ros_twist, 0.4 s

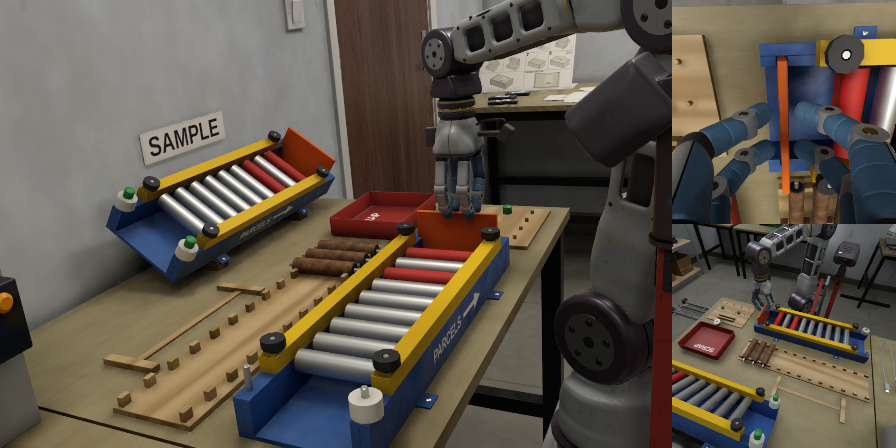R 552 -138 104, -1 3 -100, -1 100 3, 17, tips 18 -16 146, 18 17 147, -18 16 147, -18 -16 147. Camera 205 887 434, 48 -83 -30, -88 -47 -10

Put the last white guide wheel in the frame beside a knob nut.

twist: {linear: {x: 0.039, y: -0.082, z: 0.042}, angular: {x: -0.05, y: -0.18, z: -1.15}}
gripper: {position: 0.021}
thumb: {thumb_x: 0.000, thumb_y: -0.009, thumb_z: 0.000}
index: {index_x: 0.000, index_y: 0.008, index_z: 0.000}
middle: {middle_x: 0.000, middle_y: 0.009, middle_z: 0.000}
ring: {ring_x: 0.000, ring_y: -0.008, ring_z: 0.002}
